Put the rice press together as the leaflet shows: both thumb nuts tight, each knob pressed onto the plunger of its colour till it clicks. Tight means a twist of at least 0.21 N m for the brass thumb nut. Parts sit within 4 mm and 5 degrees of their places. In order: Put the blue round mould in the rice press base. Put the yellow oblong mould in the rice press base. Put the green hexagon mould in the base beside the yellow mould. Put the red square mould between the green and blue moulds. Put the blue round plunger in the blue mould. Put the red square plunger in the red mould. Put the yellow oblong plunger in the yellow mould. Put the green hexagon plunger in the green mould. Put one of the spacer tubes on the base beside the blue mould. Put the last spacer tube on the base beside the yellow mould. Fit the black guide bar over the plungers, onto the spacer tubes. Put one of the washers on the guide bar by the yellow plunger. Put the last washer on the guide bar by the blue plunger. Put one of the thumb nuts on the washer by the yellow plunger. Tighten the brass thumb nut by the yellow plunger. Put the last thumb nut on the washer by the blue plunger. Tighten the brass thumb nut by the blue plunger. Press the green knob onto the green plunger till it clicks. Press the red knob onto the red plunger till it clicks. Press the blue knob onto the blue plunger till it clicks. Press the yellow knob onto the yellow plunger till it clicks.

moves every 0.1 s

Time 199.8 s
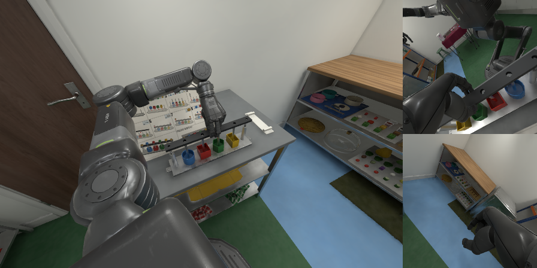C545 R641549224500600500576499565012t514528625i515566626m506543574r490541566l478539560e601532139 L500594345499600499460500592026t514472624i523432625m506432625r490457556l478458551e425553339 E550541

L500499499
L500503499
L500509499
L499514500
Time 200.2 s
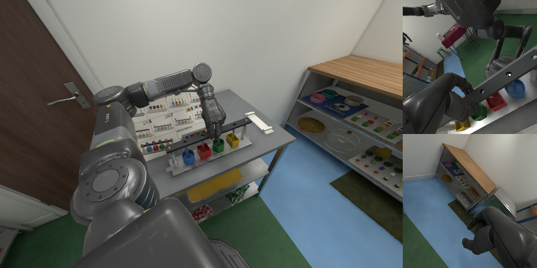C545 R641549224500600500576499565012t514528625i515566626m506543574r490541566l478539560e601532139 L500596345499600499460500592026t514472624i523432625m506432625r490457556l478458551e425553339 E550541

L499515500500500499500
L499514500
L499511499
L500507499
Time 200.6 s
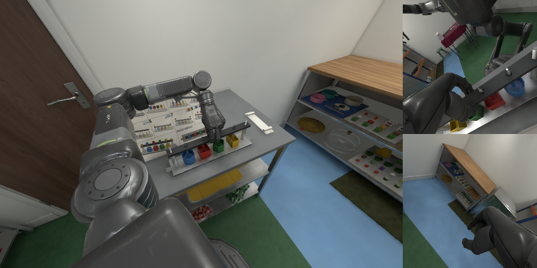C545 R641549224500600500576499565012t514528625i515566626m506543574r490541566l478539560e601532139 L500602345500600499460501592026t514472624i523432625m506432625r490457556l478458551e424554339 E550541

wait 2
Lt503473490i499515496m500514495
Lt501490498i500505499m500505499
Lt500501500i500499500m500499500
Lt500501500i499499500
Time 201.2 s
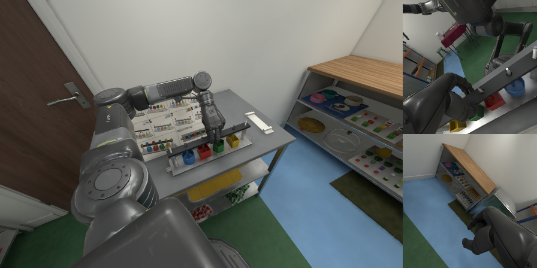C545 R641549224500600501576499565012t514528625i515566626m506543574r490541566l478539560e601532139 L500602345500600499460501592029t515475624i524430625m507430625r490457556l478458551e424554339 E550541

Lt500501500i499498500m500498500
Lt500501500i500498500m500498500
Lt500506500i500494500m500494500r500501501l500501501
Lt500510500i500492500m500493500r500500503l500500503
Lt500507500i500495500m500496500r500501504l501502505
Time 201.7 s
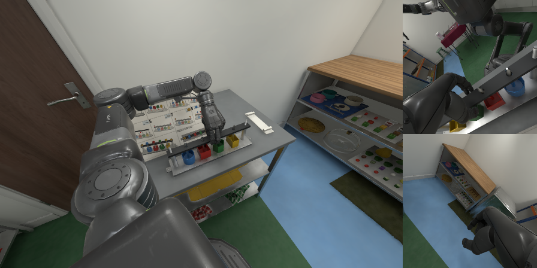C545 R641549224500600500576499565012t514528625i515566626m506543574r490541566l478539560e601532139 L500603345500600499460501592041t515480624i523424625m507424625r490458557l478459552e424554339 E550541

Li501499500r500502507l500501503
Ll501502504
Lr500501505
Lr500500502l501501503
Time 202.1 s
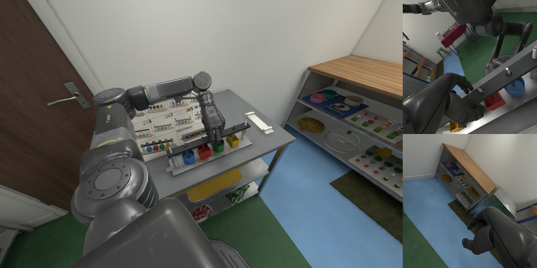C545 R641549224500600500576499565012t514528625i515566626m506543574r490541566l478539560e601532139 L500603345500600499460501592046t515484624i524423625m507423625r490460565l479461558e424554339 E550541

Lr500500501
hold
hold
L500488500
L500478500e500493501
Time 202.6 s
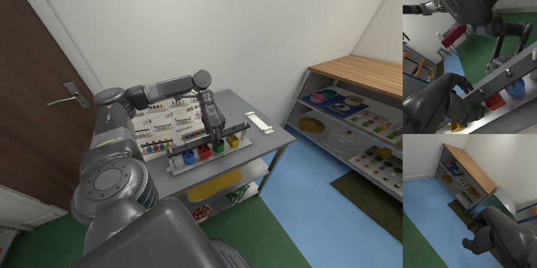C545 R641549224500600500576499565012t514528625i515566626m506543574r490541566l478539560e601532139 L500601345500600499460501592046t515484624i524423625m507423625r490460566l479461559e424554339 E550541

L500474499
L499478499
L499487499
hold
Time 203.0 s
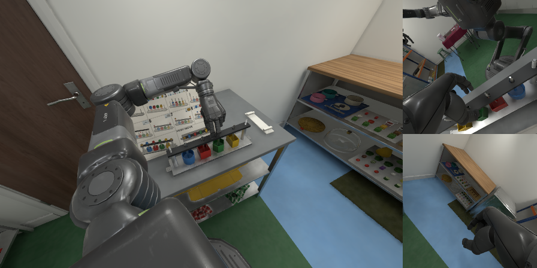C545 R641548224500600501576499565012t514528625i515566626m506543574r490541566l478539560e601532139 L500592345500600499460501592046t515484624i524423625m507423625r490460566l479461559e424552339 E550541

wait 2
Li499499500m500501500
Lt500506501i498492502m499510495
Lt500516501i495482501m498525479
Lt501524499i495479499m499530460
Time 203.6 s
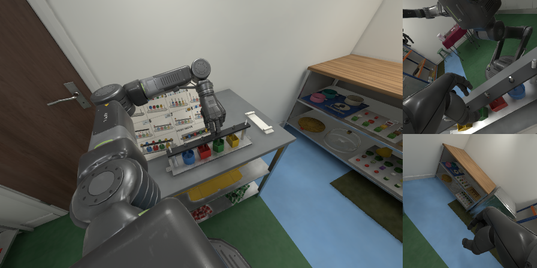C545 R641548224500600500576499565012t514528625i515566626m506543574r490541566l478539560e601532139 L500592345500600499460501592051t514491625i522413627m505437617r490460566l479461559e424552339 E550541

Lt501521498i494481497m501519462
Lm501508476
Lt500505499m501501489
Lm500501494
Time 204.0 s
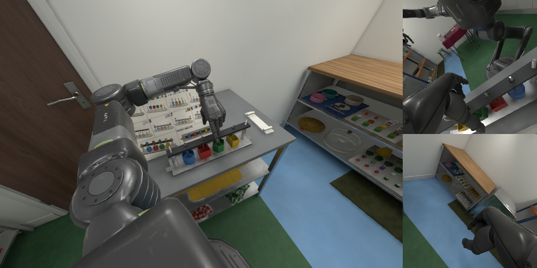C545 R641548224500600500576499565012t514528625i515566626m506543574r490541566l478539560e601532139 L500592345500600499460501592071t515512623i516395624m506457578r490460566l479461559e424552339 E550541

hold
L503498497500496500500t500495501i500511501m500500498
L508497491500489500500t500489501i500516500
L512496486500483500500t500486501i500515496
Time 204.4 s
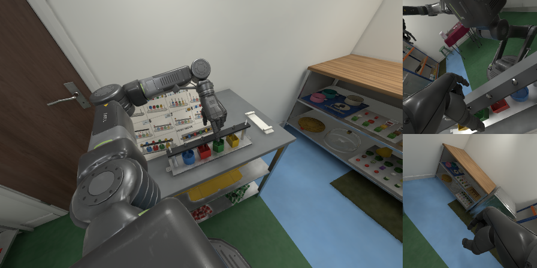C545 R641548224500600500576499565012t514528625i515566626m506543574r490541566l478539560e601532139 L501592343500600499454501589060t515506624i516406625m506456574r490460566l479461559e423552338 E550541

L514496484500481500500t500489498i500512488
L515495484500481499500t499490492i500512484
L514495485500481499500t500488483i500510488
L514495486500482500500t501490485i501509495
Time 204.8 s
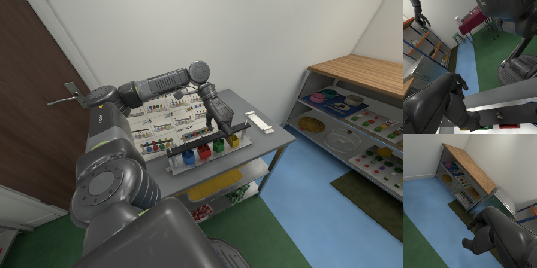C545 R641548224500600500576499565012t514528625i515566626m506543574r490541566l478539560e601532139 L507590337500600500431500573035t516489616i516423609m506456574r490460566l479461559e420552337 E550541

L514495486500481500500t501490490i501503499
L513495489500481499500t499498499i500502499
L509496494500481499500t500491498i501509497m500500498r500500499l500499499
L506496498500481500500t500496499i500502500m500500501r500500501l500500501
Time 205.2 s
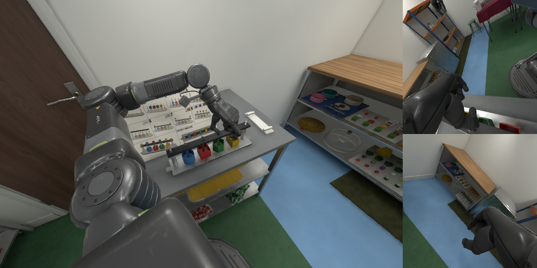C545 R641548224500600500576499565012t514528625i515566626m506543574r490541566l478539560e601532139 L512589333500600500414500551023t516481608i517429607m506456573r490460565l479461559e418552336 E550541

L505496500500482500500t501494497i501504499m500500499r500500499l500499500
L505496501500482500500t501489497i501508497m500500497r500500497l500499498
L504496501500481500500t500501501i499497501m500500501r500500501l500500501
L504496502500481500500i499494502m500500502r500500502l500501501
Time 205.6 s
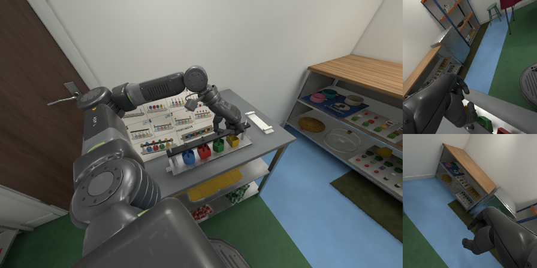C545 R641548224500600500576499565012t514528625i515566626m506543574r490541566l478539560e601532139 L515587333500600500404500526010t517471605i518435605m506457572r490460564l479460558e416552334 E550541

L504496502500481499500l500500501
L504496503500481500500
L503496503500481500500
L503496504501481500500
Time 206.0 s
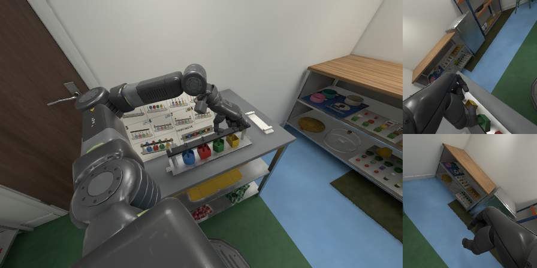C545 R641548224500600501576499565012t514528625i515566626m506543574r490541566l478539560e601532139 L516586334500600499400500499020t516477607i517428607m506456574r490460566l478460559e416552334 E550541

L503496506501481500500
L501496509500482500500
L499496514500482500500
L497495518500481500500
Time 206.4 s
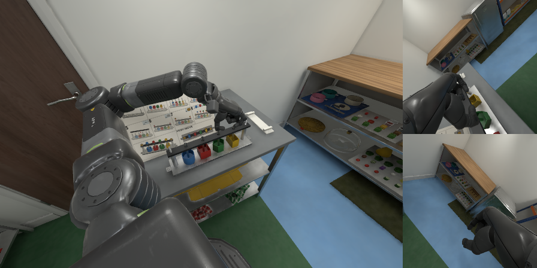C545 R641548224500600501576499565012t514528625i515566626m506543574r490541566l478539560e601532139 L517585338500600500404500473020t516477607i517428607m506456574r490460566l478460559e416551334 E550541

L495495520500481500500
L495496520500481500500
L495496520500481500500
L495496519500482501500
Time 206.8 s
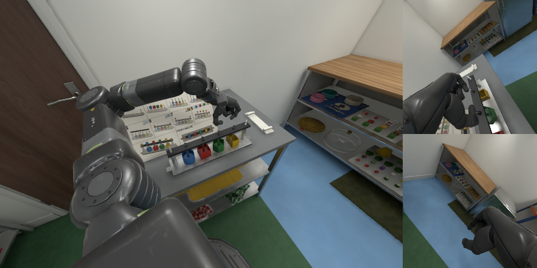C545 R641548224500600501576499565012t514528625i515566626m506543574r490541566l478539560e601532139 L515583347501600500415500447020t516477607i517428607m506456574r490460566l478460559e416551334 E550541

L495496518501483501500
L497497513501488500500
L498499507500494500500
L499499502
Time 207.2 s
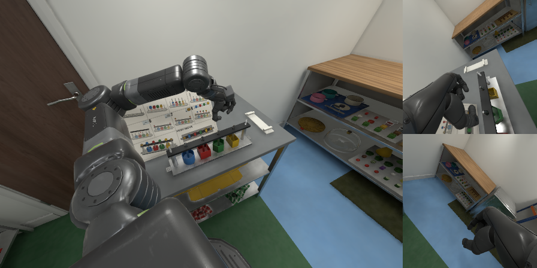C545 R641548224500600501576499565012t514528625i515566626m506543574r490541566l478539560e601532139 L513582352500600500426500433020t516477607i517428607m506456574r490460566l478460559e418551335 E550541

hold
hold
B498501505
B490505519
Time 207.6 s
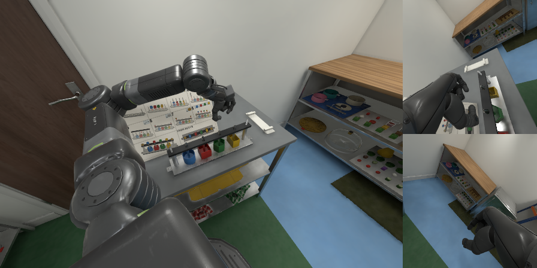C545 R641549224500600501576500565012t514528625i515566626m506543574r490541566l478539560e600532138 L513582352500600500426500433020t516477607i517428607m506456574r490460566l478460559e418551336 E550541

B481509537
B474512550
B472513553
B474512549
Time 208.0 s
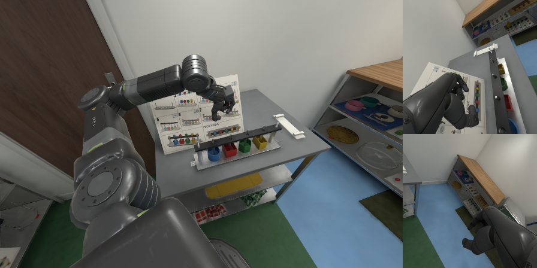C545 R640548224500600501576499565012t514528625i515566626m506543574r490541566l478539560e601532138 L513582352500600500426500433020t516477607i517428607m506456574r490460566l478460559e417551335 E550541

B482509534
B492504516
hold
hold
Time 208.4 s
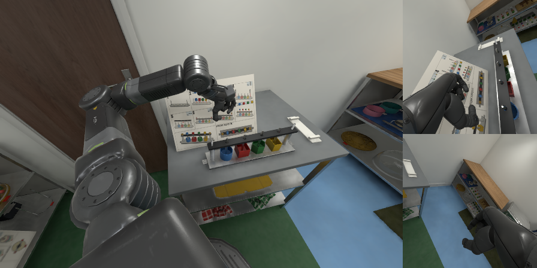C545 R641548224500600500576500565012t514528625i515566626m506543574r490541566l478539560e601532139 L514582352500600500426500433020t516478607i517428607m506456574r490460566l478460559e418551336 E550541

hold
hold
hold
hold
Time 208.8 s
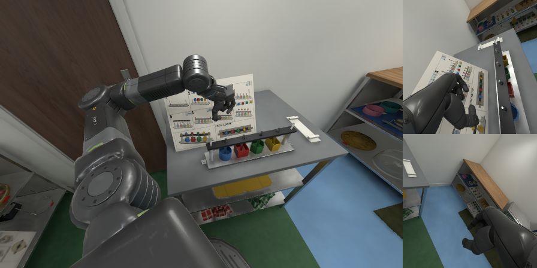C545 R641548224500600501576499565012t514528625i515566626m506543574r490541566l478539560e601532139 L513582352500600500426500433020t516478607i517428607m506456574r490460566l478460559e418551335 E550541

hold
hold
L500486500
L500471500
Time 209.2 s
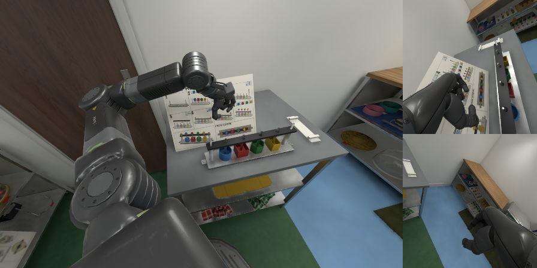C545 R641548224500600500576499565012t514528625i515566626m506543574r490541566l478539560e601532139 L513578352500600500426500433020t516478607i517428607m506456574r490460566l478460559e418551335 E550541

L500457501
L499449505
L496450516
L494456529
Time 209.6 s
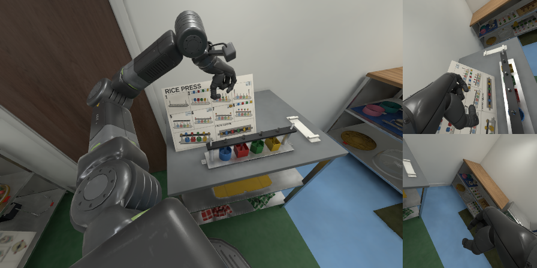C545 R641548224500600501576499565012t514528625i515566626m506543574r490541566l478539560e601532139 L512559357500600500426500433020t516478607i517428607m506456574r490460566l478460559e423548339 E550541

L491471542
L489485551
L485494554
L482498554
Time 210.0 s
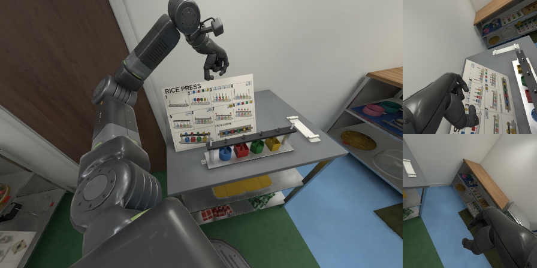C545 R641548224500600500576499565012t514528625i515566626m506543574r490541566l478539560e601532139 L507553378500600499426499433020t516478607i517428607m506456574r490460566l478460559e427546340 E550541

L478500552e500499501
L473500550e499498500
L467499547e499498500
L465499544e500499501
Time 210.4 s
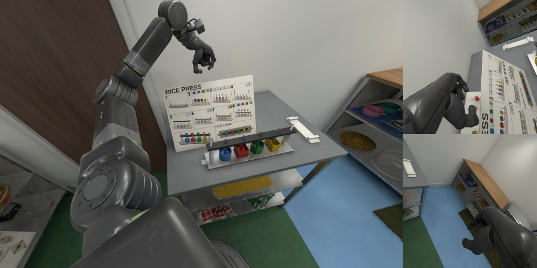C544 R641549224500600500576499565012t514528625i515566626m506543574r490541566l478539560e601532139 L497554396500600499426499433020t516478607i517428607m506456574r490460566l478460559e428547340 E550541

L462499542e503499501
L460499538e504497501
L456499534e504496501
L452499531e505493500
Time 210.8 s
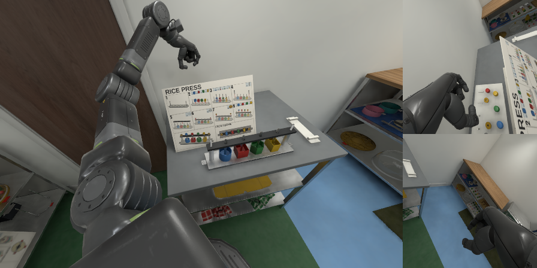C545 R641549224500600500576499565012t514528625i515566626m506543574r490541566l478539560e601532139 L477554414500600499426500433020t516478607i517428607m506456574r490460566l478460559e429545341 E550541

L449499526
L448499522
L449506519
L453516516
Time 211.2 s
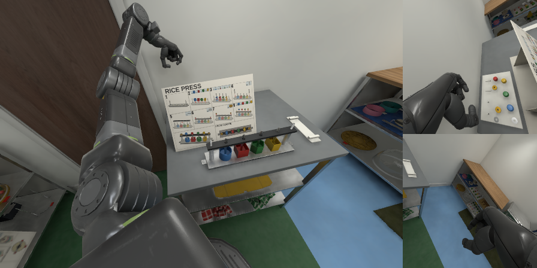C545 R641548224500600501576499565012t514528625i515566626m506543574r490541566l478539560e601532139 L456555423501600499426500433020t516478607i517428607m506456574r490460566l478460559e432541341 E550541

L462531511
L474544507
L487552503
L496554501
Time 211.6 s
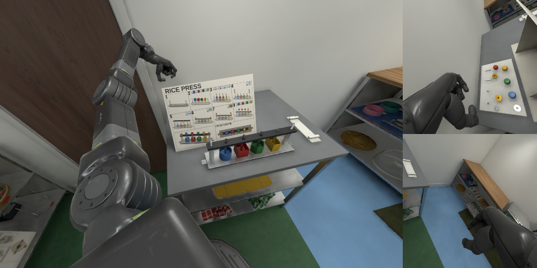C545 R641548224500600500576499565012t514528625i515566626m506543574r490541566l478539560e601532138 L446575426500600500426499433020t516478607i517428607m506456574r490460566l478460559e427547340 E550541

L500555499
L501555498
L501555498
L501556499
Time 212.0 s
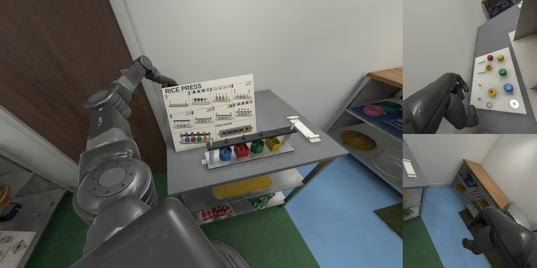C545 R641548224500600501576499565012t514528625i515566626m506543574r490541566l478539560e601532139 L446599426500600500426499433020t516478607i517428607m506456574r490460566l478460559e420554336 E550541

L501554499
L501552499
L501541499
L500529499e505505503
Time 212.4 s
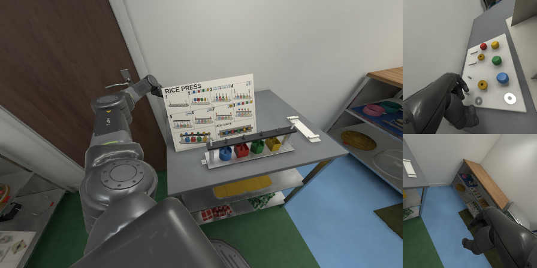C545 R641548224500600500576499565012t514528625i515566626m506543574r490541566l478539560e601532138 L446619426500600499426500433020t516478607i517428607m506456574r490460566l478460559e420558336 E550541

L501514499
L501503499
hold
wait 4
L501498499
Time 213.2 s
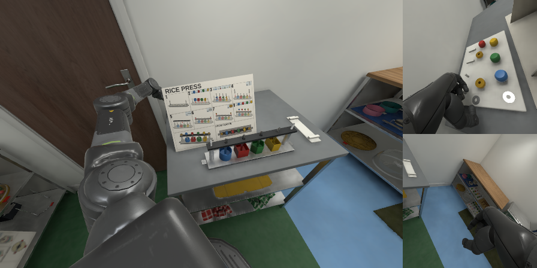C545 R641548224500600500576499565012t514528625i515566626m506543574r490541566l478539560e601532139 L447621426500600500426500433020t516478607i517428607m506456574r490460566l478460559e421559337 E550541

hold
hold
hold
L501507500
L502516500
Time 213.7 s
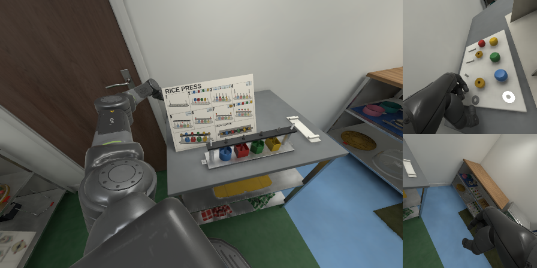C545 R641548224500600500576499565012t514528625i515566626m506543574r490541566l478539560e601532139 L447623426500600500426500433020t516478607i517428607m506456574r490460566l478460559e422559337 E550541

L503518499
L501513499
L500506499
L500501499
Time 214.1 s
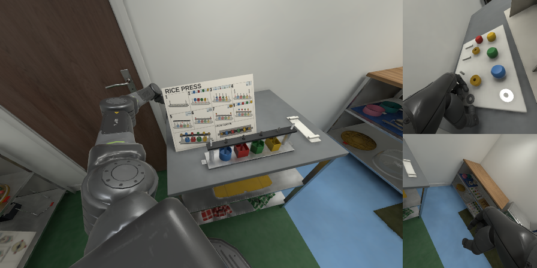C545 R641548224500600500576499565012t514528625i515566626m506543574r490541566l478539560e601532139 L447628426500600500426500433020t516478607i517429607m506456574r490460566l478460559e423561338 E550541

hold
Lt501497500i500502501
Lt501495500i500504501
hold
Li501505501
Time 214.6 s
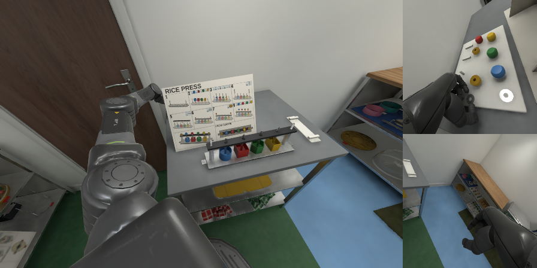C545 R641548224500600500576499565012t514528625i515566626m506543574r490541566l478539560e601532139 L447628426500600500426500433015t517474607i517432607m506456574r490460566l478460559e423561338 E550541

Li500505500
Lt500499499i500505500
Lt500498499i500505500
Lt500497500i500504501
